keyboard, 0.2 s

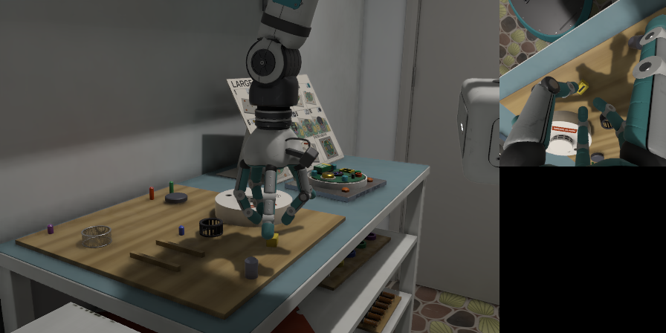R 39 261 738, 0 100 0, -91 0 41, 36, tips 0 -25 146, 113 -37 129, 15 21 146, -16 22 146, -109 -35 133. Base. Camera 326, 0 23 97, 100 0 0

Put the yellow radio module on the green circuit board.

> f3 w2 q8 x4 thumb 0 1 0 middle -1 -1 0 ring 1 -1 0
